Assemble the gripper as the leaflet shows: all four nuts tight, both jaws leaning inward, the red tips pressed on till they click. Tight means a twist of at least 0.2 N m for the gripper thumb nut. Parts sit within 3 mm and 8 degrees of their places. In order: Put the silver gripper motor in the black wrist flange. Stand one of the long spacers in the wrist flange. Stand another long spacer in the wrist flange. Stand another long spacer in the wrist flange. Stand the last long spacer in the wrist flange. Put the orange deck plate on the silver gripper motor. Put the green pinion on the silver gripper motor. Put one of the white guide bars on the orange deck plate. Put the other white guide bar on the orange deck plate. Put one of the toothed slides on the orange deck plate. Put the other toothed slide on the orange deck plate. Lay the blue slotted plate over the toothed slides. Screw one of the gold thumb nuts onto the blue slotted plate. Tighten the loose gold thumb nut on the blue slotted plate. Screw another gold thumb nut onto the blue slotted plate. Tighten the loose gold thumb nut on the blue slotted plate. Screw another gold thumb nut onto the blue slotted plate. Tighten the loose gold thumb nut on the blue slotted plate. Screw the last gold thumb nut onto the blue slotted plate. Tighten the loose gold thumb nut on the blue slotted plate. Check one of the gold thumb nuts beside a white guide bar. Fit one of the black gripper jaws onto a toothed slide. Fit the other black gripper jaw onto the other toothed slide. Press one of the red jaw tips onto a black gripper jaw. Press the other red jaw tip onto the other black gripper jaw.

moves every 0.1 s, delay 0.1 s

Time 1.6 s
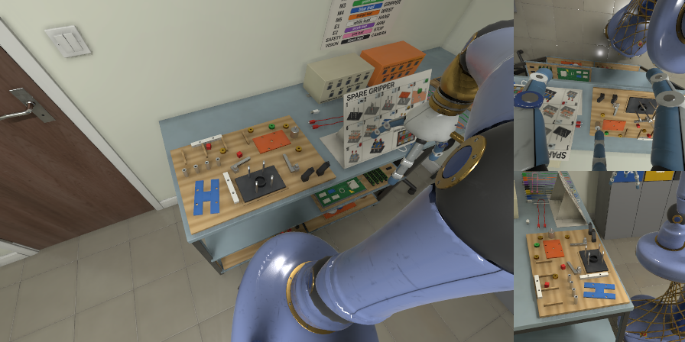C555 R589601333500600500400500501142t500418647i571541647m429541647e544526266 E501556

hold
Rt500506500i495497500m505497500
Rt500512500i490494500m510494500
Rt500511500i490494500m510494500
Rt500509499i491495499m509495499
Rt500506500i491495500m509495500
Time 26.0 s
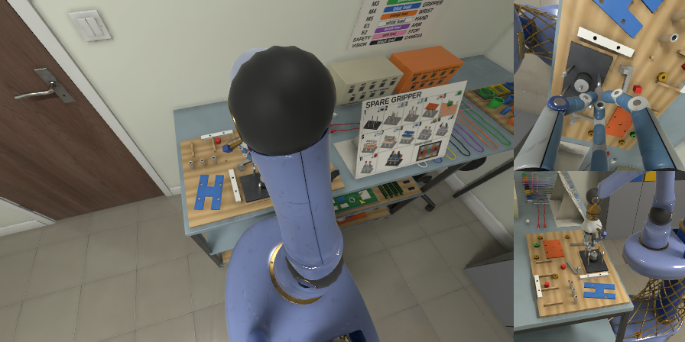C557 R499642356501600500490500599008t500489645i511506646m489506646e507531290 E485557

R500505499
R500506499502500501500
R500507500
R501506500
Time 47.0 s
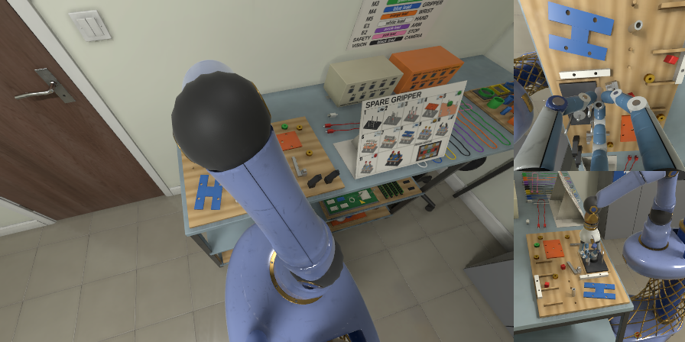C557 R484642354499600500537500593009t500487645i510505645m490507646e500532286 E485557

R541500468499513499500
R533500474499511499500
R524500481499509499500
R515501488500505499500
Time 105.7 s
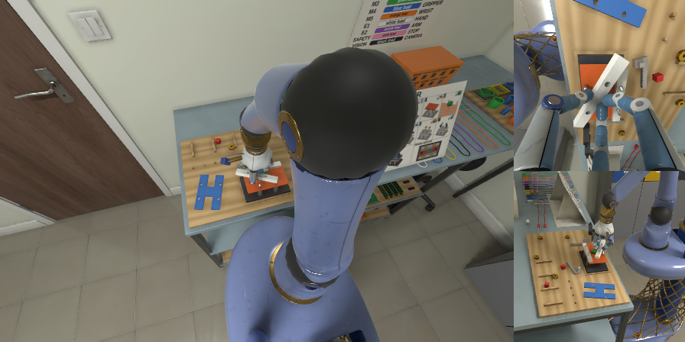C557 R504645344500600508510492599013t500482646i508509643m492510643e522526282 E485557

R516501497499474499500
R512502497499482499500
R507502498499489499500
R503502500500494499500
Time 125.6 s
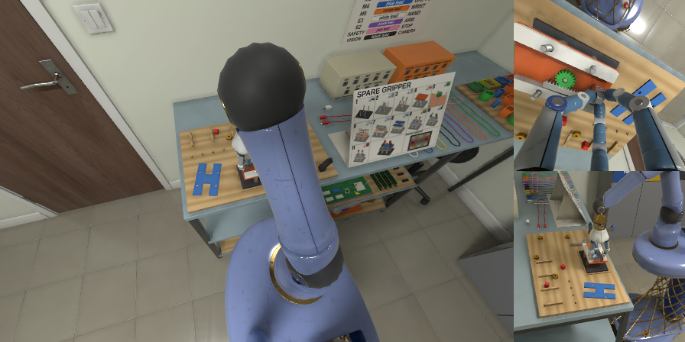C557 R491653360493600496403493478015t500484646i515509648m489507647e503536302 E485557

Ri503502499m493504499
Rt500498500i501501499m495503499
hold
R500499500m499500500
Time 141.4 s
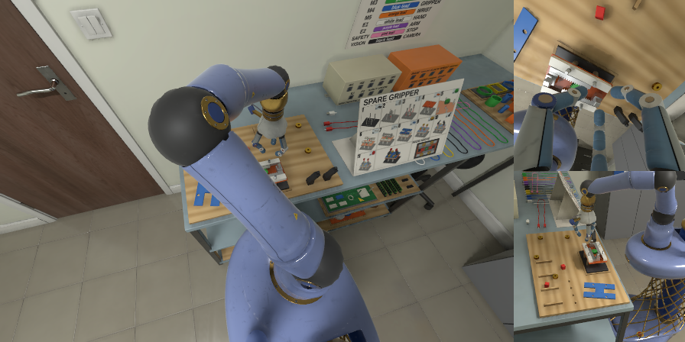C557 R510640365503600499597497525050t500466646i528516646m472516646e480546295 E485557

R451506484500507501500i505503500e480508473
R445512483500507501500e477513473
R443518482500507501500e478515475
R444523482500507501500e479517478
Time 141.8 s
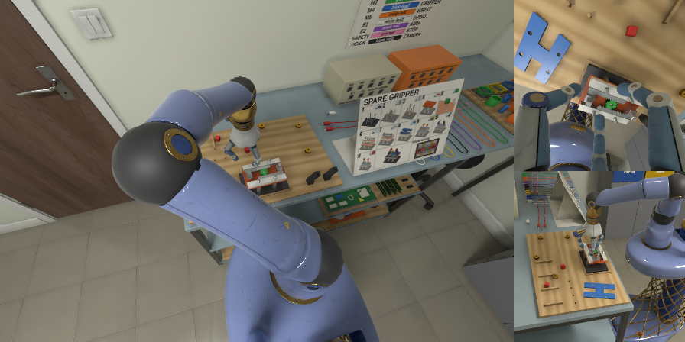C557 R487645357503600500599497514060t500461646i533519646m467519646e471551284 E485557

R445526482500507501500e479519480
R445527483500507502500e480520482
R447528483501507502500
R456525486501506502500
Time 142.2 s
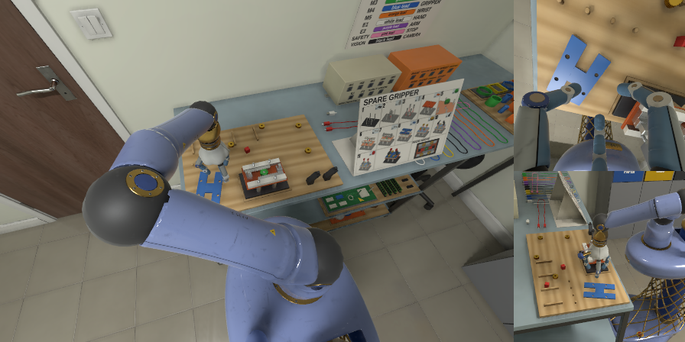C557 R463657349502600500600498504060t500461646i533519646m467519646e462561275 E485557

R465520489500505502500
R477513493
R487507496500501501500
R494503498
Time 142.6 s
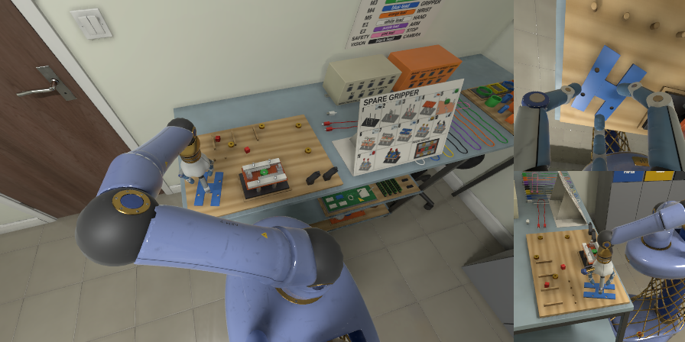C557 R452664345501600500600499499060t500461646i533519646m467519646e458565273 E485557

R497501500
hold
hold
hold
R500504500501501500500
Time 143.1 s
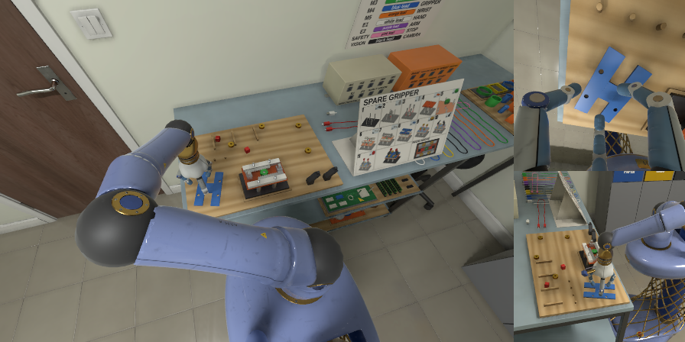C557 R451664345501600500600499499060t500461646i533519646m467519646e458566273 E485557

R500508500
R500512500e495509502
R500514501
R500514501
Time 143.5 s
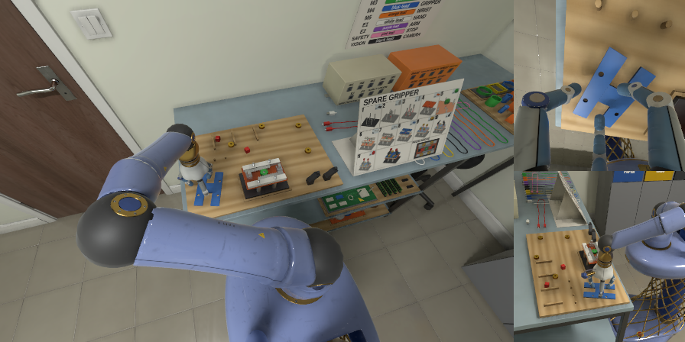C557 R451669346501600501600499498060t500461646i533519646m467519646e456569273 E485557

R500512500
R500509500
R500506500
R500503500
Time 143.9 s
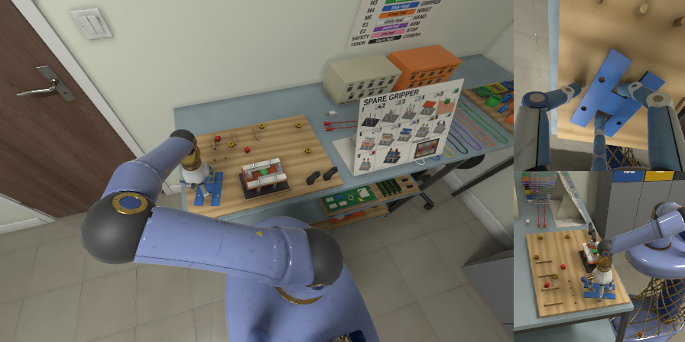C557 R451673346501600501600499498060t500461646i533519646m467519646e455570275 E485557

hold
R500502500
Rm499500501
Rt500502501i498499501m501499501
Rt500504501i496498501m503498501
Rt500505500
R500502500t500506500i495497500m504497500
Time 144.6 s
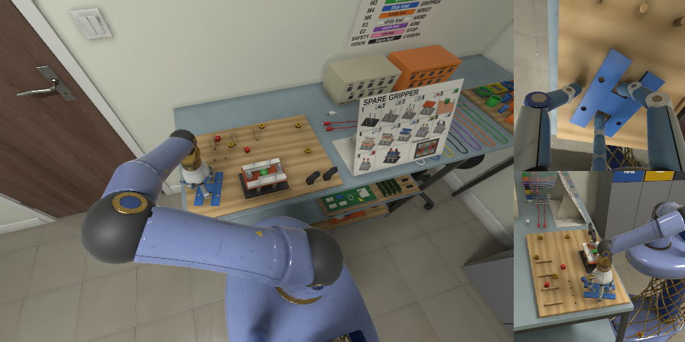C557 R451673346501600501600499498058t500464647i532519647m467519647e455570275 E485557

Rt500506500m505498500
Rt500505500i494497500m505498500
Rt500506500m505498500
Rt500506500i494497500
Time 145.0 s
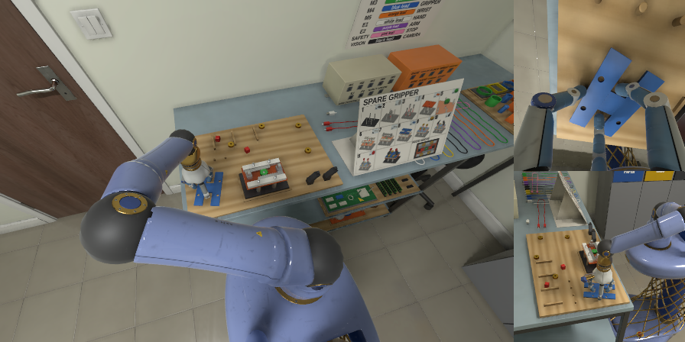C557 R451673346501600501600499498051t500471647i531517647m468518647e455570275 E485557

Rt500500499i494497499m506497499
Ri494496499
Rt500498500i494496499m505497500
Rm504498500
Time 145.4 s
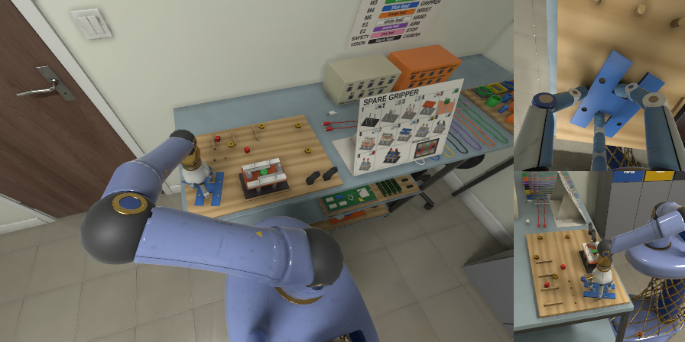C557 R451673346501600501600499498047t500471646i529517647m472516647e455570274 E485557

R499502499499500501500m504498500
Ri494497500m504497500
Rm504497500
Rm505497500
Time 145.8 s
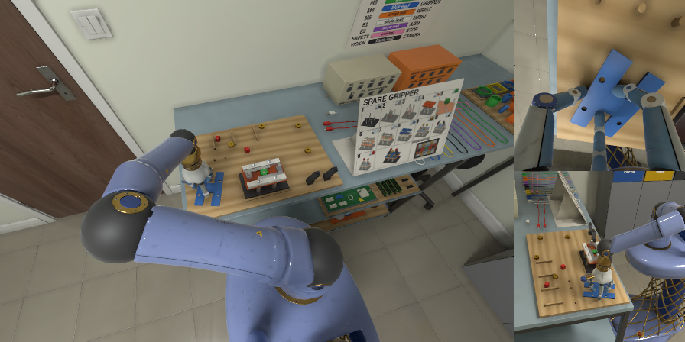C557 R451673346501600501600499498044t500471647i527516648m474515647e455570275 E485557

Ri494496499m500499500
R499503499i493496499
Rm500500499
hold
Ri493496499
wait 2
Rt500507498i490494496m508496498
hold
Ri490494496m507496498
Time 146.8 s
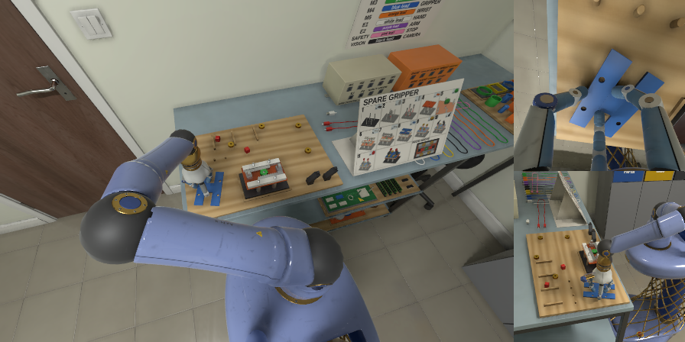C557 R451673346501600501600499497039t500473646i524514647m475515646e455570274 E485557

hold
hold
R499501499m506496498
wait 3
Rt500504498i490494496m508495497
Rt500505499i489493496m509495497
R499503499t500505498i487492495m510494496
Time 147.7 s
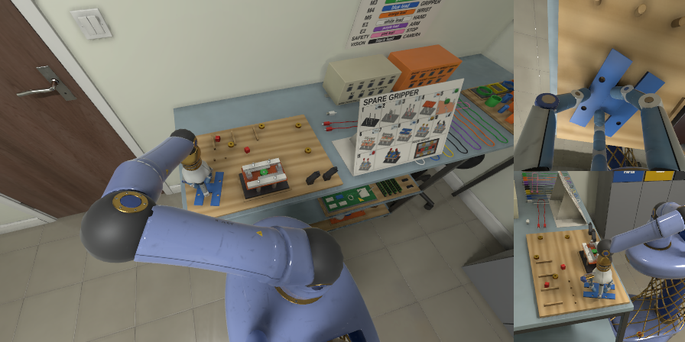C557 R451673346500600501600500497035t500478645i523513646m476513646e455570275 E485557

Rm511494496
Rt500505498i485492494m512493495
Rt500506498i484491494m513493495
Rt500507498i483490493m514492494
Rt500508497i482490492m515492493
Rt500509496i481489491m516491492
Rt500510496i480489490m517490492
R499501499i479488490m518490492
R499498499t500511495i478487489m520489491
R500495499t500512495i477487488m521489490
R501492500t500514494i476487487m522489489
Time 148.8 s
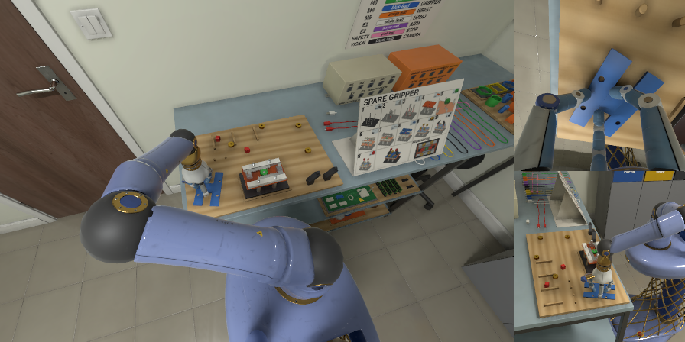C557 R451672346500600501600500498034t500477645i523512647m476512646e456569274 E485557

R501491500t500515493i475487486m523488488
R500491500t500516493i474486486
R500491500i473485485m525487487
R501489500t500517492i472485484m526487486
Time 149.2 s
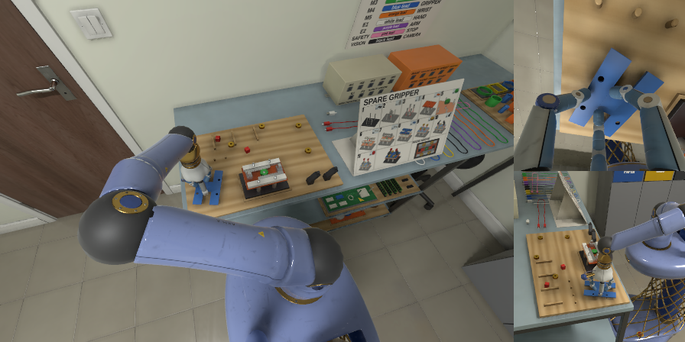C557 R451669346500600501600500498034t500477645i523512647m476512646e457567274 E485557

R505483501500503500500t500518491i471484483m527486485e503495496
R510477502500507500500
R520470504500514500500t500520490i470484481m528485483
R531466507500520499500i469483480m529485482
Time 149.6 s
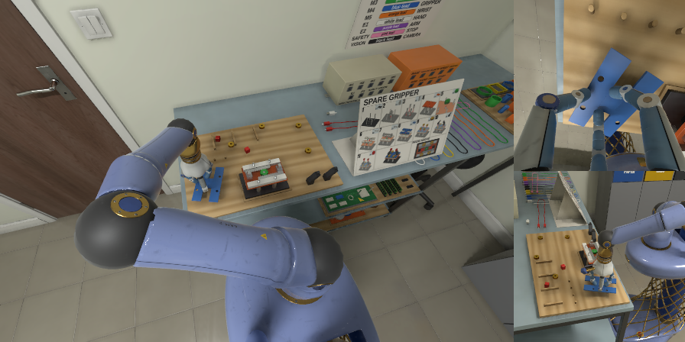C557 R454660346500600501600500490034t500477645i523512647m476512646e460563272 E485557

R543464510499528499500t500521489i468483479m530484481e509487502
R552465512499534499500t500522488i467482478m531484480e508490506
R557469512500537499500e506492511
R558475512500538499500t500524487i466481476m533483478e503496516
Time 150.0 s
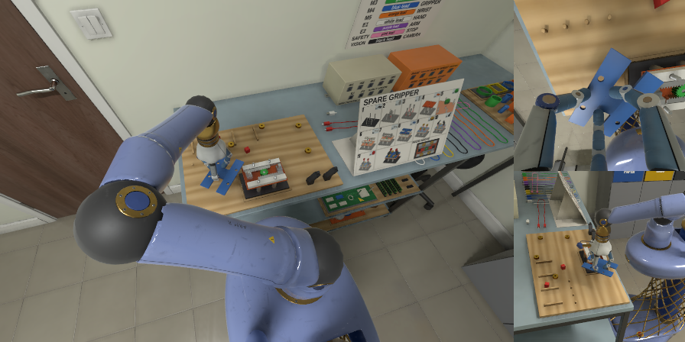C557 R474645351500600501585500448034t500477645i523512647m476512646e464557274 E485557

R556487512499538499500i465481475m533482478e500502524
R554499512499536499500t500525486i464480474m534482477e499507530
R546510510500530499500t500526486i463480473m535481476e498510531
R536516508500523499500t500526485i462479472m536481475
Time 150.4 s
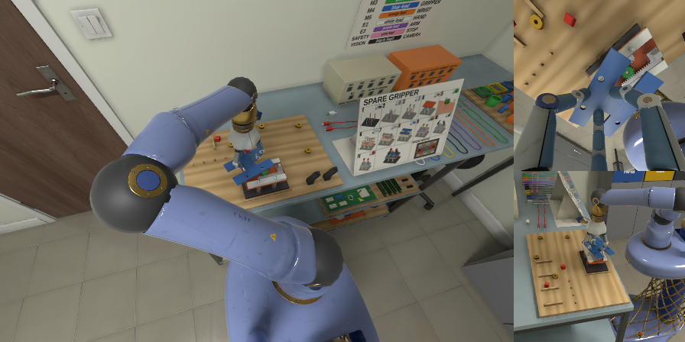C557 R497641356500600500546500411034t500477645i523512647m476512646e464559286 E485557

R523514505500516499500
R513508503500509499500
R506503501
R502501501500501499500
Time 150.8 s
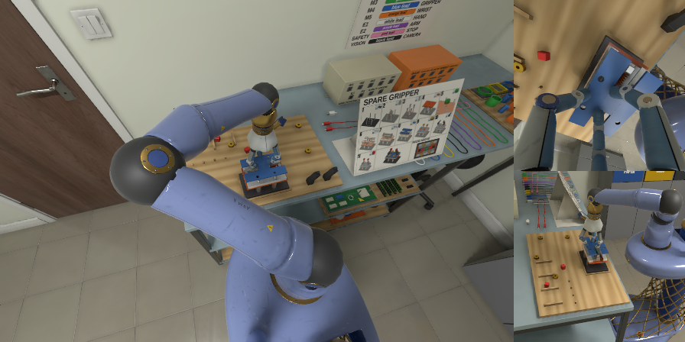C557 R506646358501600500526500404034t500477645i523512647m476512646e464561292 E485557

R501500500
hold
hold
hold
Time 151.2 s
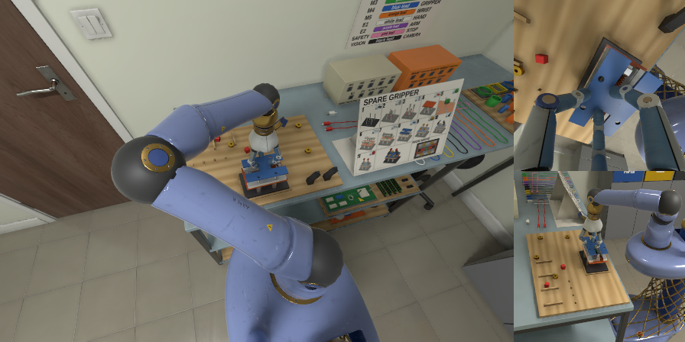C557 R507646358501600500526499403034t500477645i523512647m476512646e464561292 E485557

R500502501501499500500
R500505501
R500507501501499501500
R500508500500499501500
R500507500
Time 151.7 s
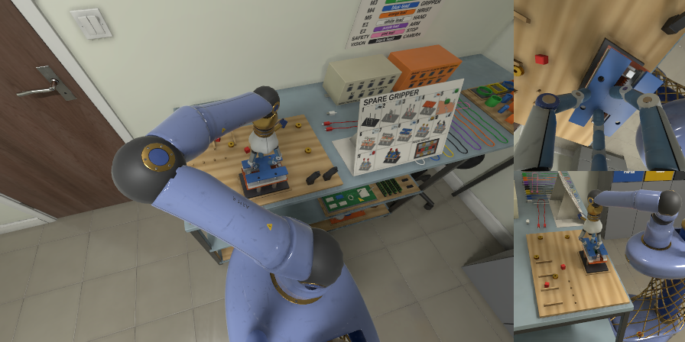C557 R507649358501600501527501404034t500477645i523512647m476512646e464562293 E485557

R500506500
R500507500
R500508500
R500507500
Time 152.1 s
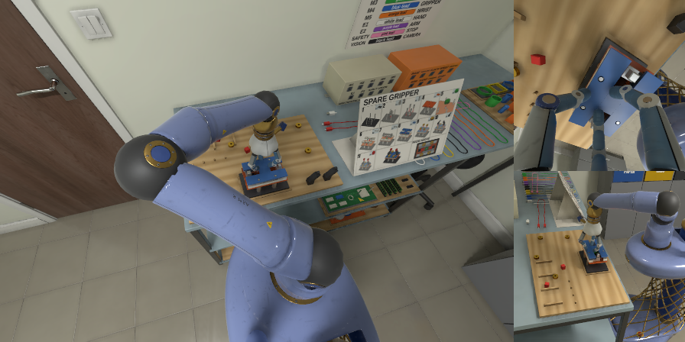C557 R506652358501600501528500404034t500477645i523512647m476512646e463563294 E485557

R500505500
hold
hold
hold
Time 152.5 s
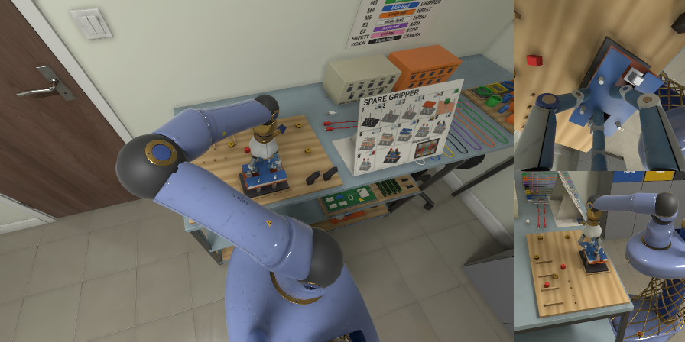C557 R506654358501600501528500404034t500477645i523512647m476512646e463564295 E485557

R500500500i463479472
Rt500519490i471484481m528485483
Rt500504498i488494494m512495495
Rt500493501i502502499m499502500
R501500500t500492502i504504500m497504501
Rt500491502i505504500m496505500
Rt500494502i504503501m496504501
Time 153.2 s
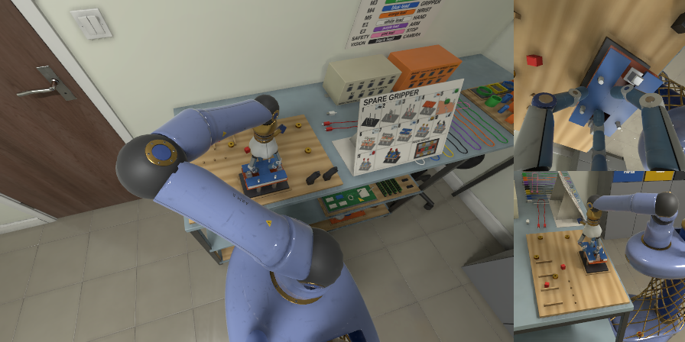C557 R507654358501600501527501404044t500470647i526515646m474515646e463563295 E485557

Rt500499500i501501500
Rm500500501
R500496500m501499500
R500492500t500501500
R500486500500499500500
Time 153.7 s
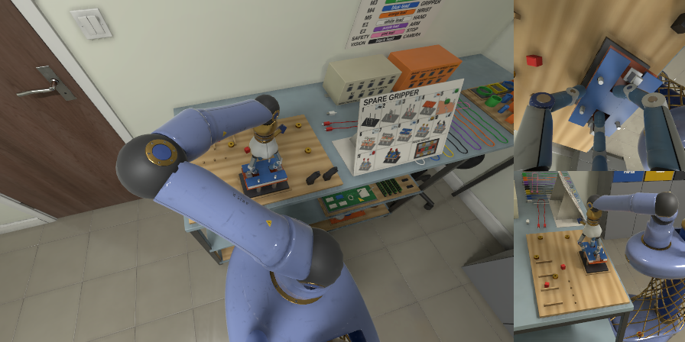C557 R507653358501600501528501404047t500468647i527516646m473516647e464563294 E485557

R500483502500498500500
R500486506500493500500
R500492512500487500500e504497506
R500497519500480500500e507498514
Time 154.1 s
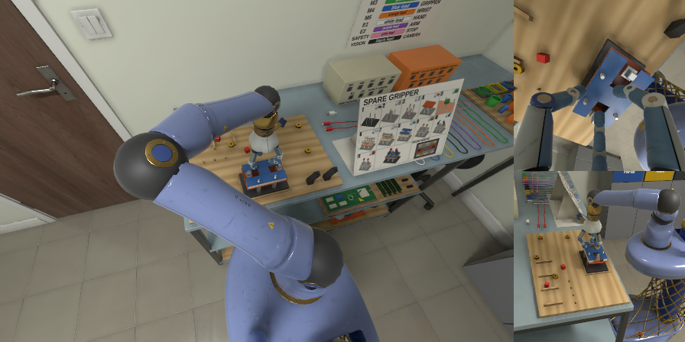C557 R506647360500600501535501406046t500469647i527516646m473516647e465560295 E485557

R500499524500473500500e511496519
R501499529500467500500e514495522
R501499532501463500500e515496525
R501500534501462500500
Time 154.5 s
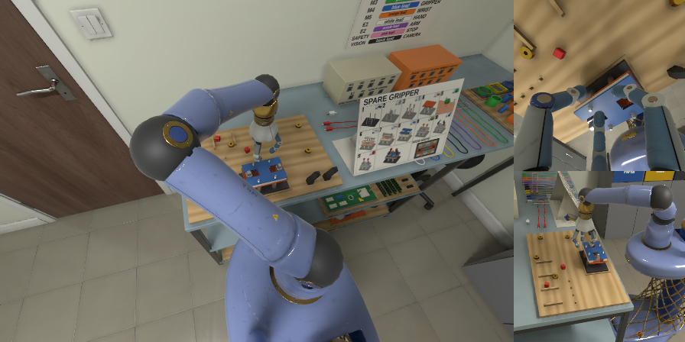C557 R506647372501600500572500430046t500469647i527516646m473516647e471559304 E485557

R500500534501462500500
R501499534501462500500
R501499534501462501500
R500500534500462501500e516506525
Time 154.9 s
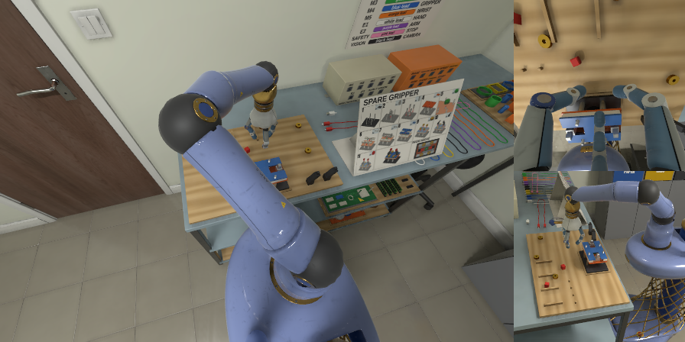C557 R507647387501600500598499482046t500469647i527516646m473516647e479559316 E485557

R500500534501462500500e515509525
R500502534501462500500e516510524
R501504533501462500500e517512525
R501510534501462501500e518515527
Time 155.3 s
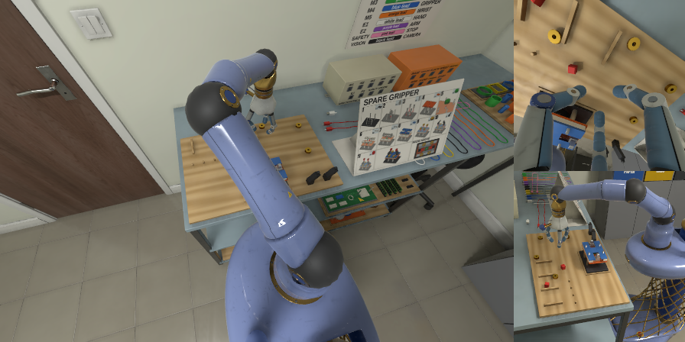C557 R506647402500600500592500539046t500469647i527516646m473516647e486564328 E485557

R500516533501463501500
R501522534501463500500
R501524532501465500500
R500522527501469500500
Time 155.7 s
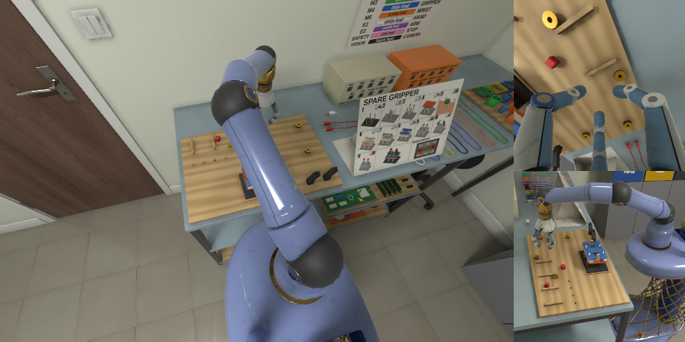C557 R507655416500600499557500582046t500469647i527516646m473516647e494574340 E485557

R500518521501476501500
R500511514501484501500
R500505508501491500500
R500502503501496500500
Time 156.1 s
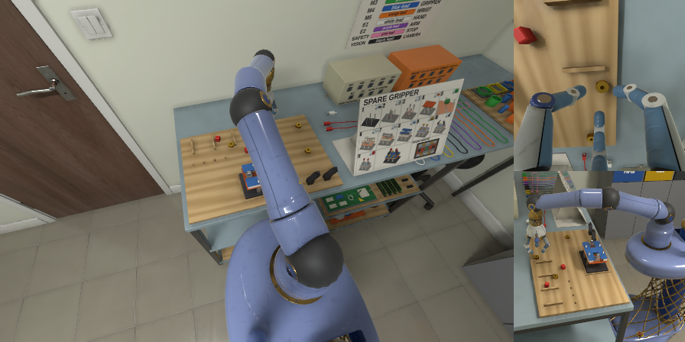C557 R506662424500600500528500596046t500469647i527516646m473516647e499581345 E485557

R500501501
hold
R500500500500500500500
hold
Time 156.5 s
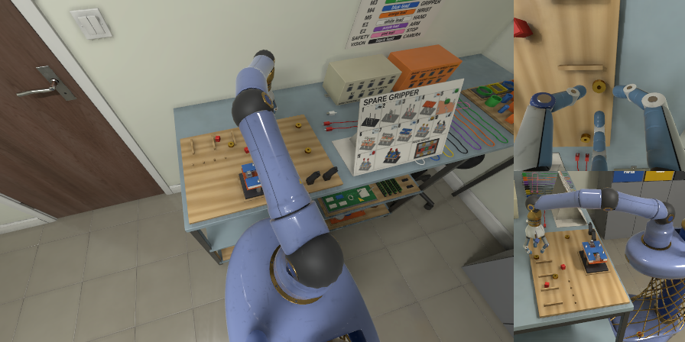C557 R506662425500600500525500597046t500469647i527516646m473516647e499581346 E485557

hold
R499504500t500504500i497498500m504498500
R499509500
R499512500500499500500t500501500i499499501m501499500
R500514499t500506498i493496498m508495497
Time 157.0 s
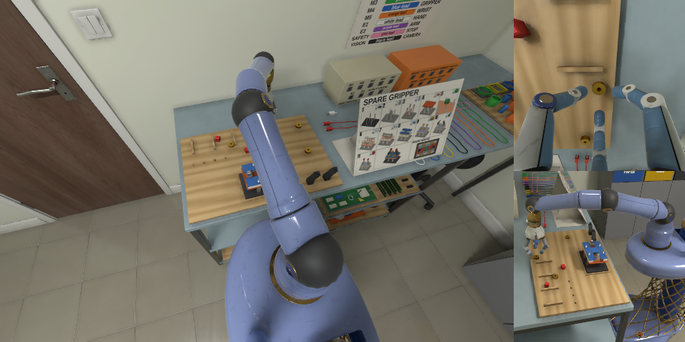C557 R506665425500600500525500597040t500473647i525514646m476514647e499583346 E485557

R500515499t500501500i499499500m501499500
R500515500t500504499i495497498m505497498
R500512500t500498501i501501501m498501501e497509502
R500507500
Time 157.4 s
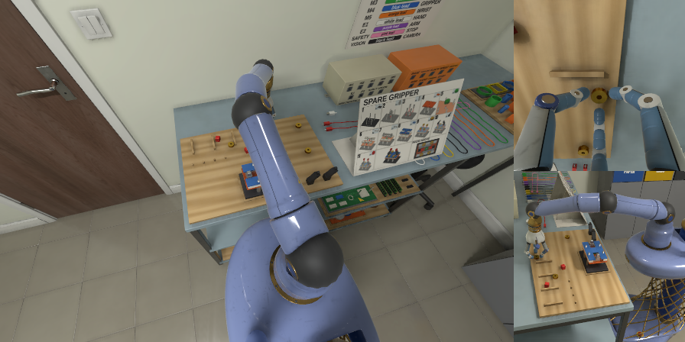C557 R506671425500600500524500597032t500476646i521512645m480512645e498586347 E485557

R500503500i502501501m497502501
R500501499
hold
hold
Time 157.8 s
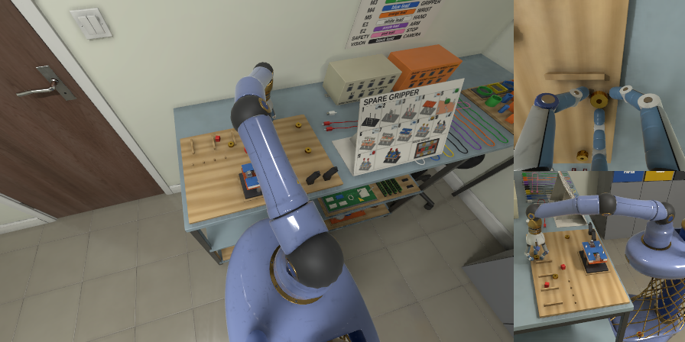C557 R506673425500600500524500597036t500474647i522513646m477513646e498586347 E485557

Rt500503500i498499500m502499500
Rt500505500i496498500m504498500
Rt500505500m504498500
Rt500505500i496497500m504498500
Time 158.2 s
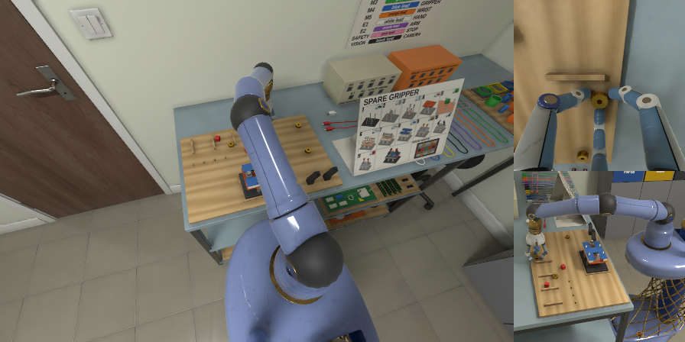C557 R506673425500600500524500597029t500478647i520512646m480512646e498586347 E485557

Rt500505500i496497500m504497500
Rt500505500i496497500m504497500
Rt500505500i496498500m504497500
Rt500503499i497499499m503498499
Rt500507496i491495495m509495495
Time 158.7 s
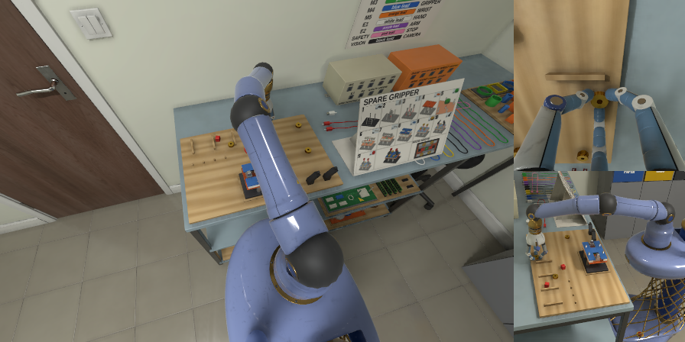C557 R506672425500600500524500597021t500482648i516509647m483510647e498586347 E485557

Rt500512493i485491491m515491491
Rt500513493i484491490m517490490
R500496500i485491491
R500491500
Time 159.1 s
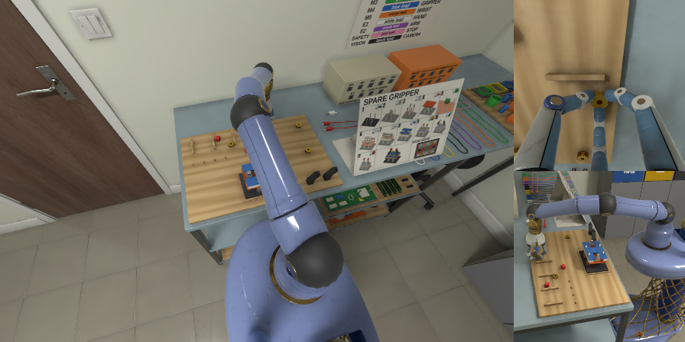C557 R506673424500600500524500597019t500483646i515508646m484509646e498586347 E485557

R500483500500499500500
R500475498499498500500i485492492
R499468494499493500500
R499466489500486500500
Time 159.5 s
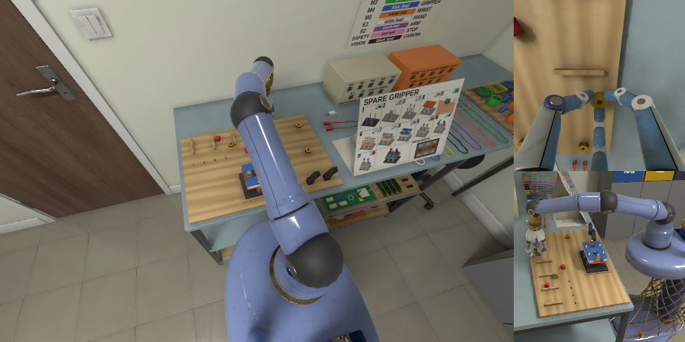C557 R506664424500600500522500598019t500483646i515508646m484509646e498580345 E485557

R498467484500479500500
R498468478500472500500
R497475474500466500500e494467477
R496484471499462500500
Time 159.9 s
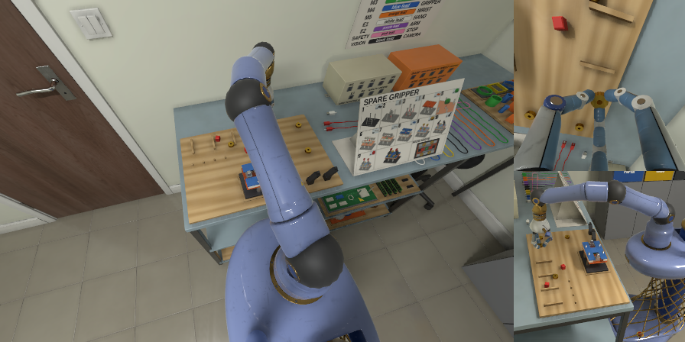C557 R505650416499600501486499599019t500483646i515509646m484509646e496566336 E485557

R496492470499461499500
R496497470499461499500
R496499470499461500500
R496499471499461500500
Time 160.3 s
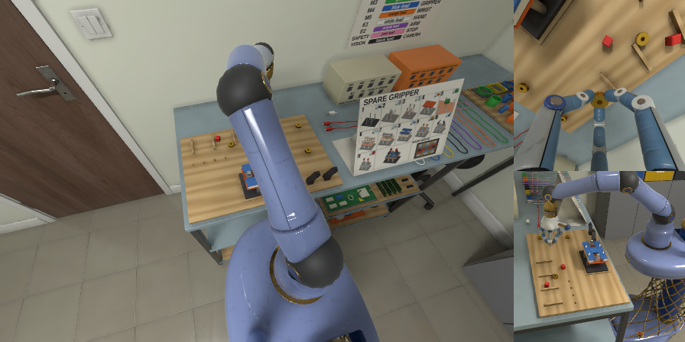C557 R503647403500600500433500574019t500483646i515509646m484509646e497554326 E485557

R496499470500461499500e505479479
R496499470500462499500e506481479
R496500470499461500500e509482481
R497500470499461500500
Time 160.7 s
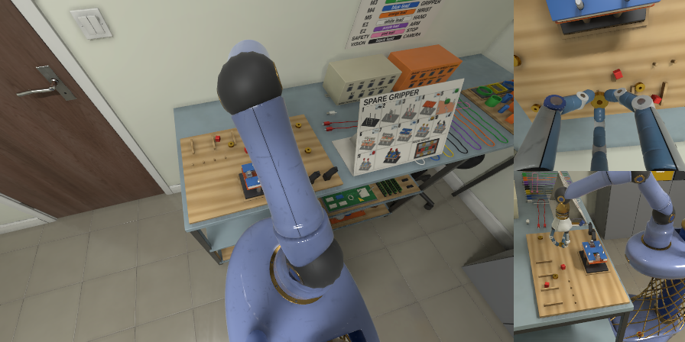C557 R502647390500600500403500524019t500483646i515509646m484509646e501544317 E485557

R496499470499461500500
R496499471499461500500
R496500471500462500500
R496500471500462500500
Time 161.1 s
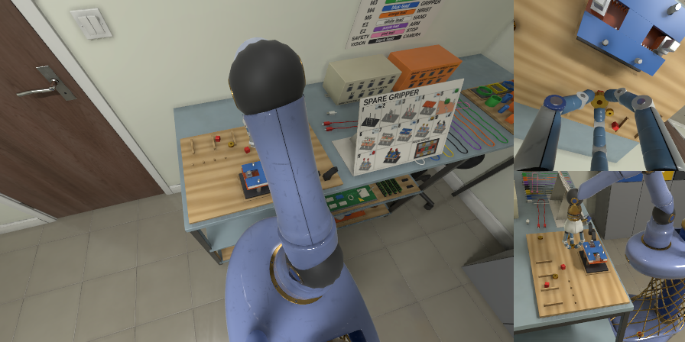C557 R500647377499600500406499465019t500483646i515509646m484509646e507537308 E485557

R496499471499462499500
R497499473499465499500
R497500476500469500500
R498499482500476500500
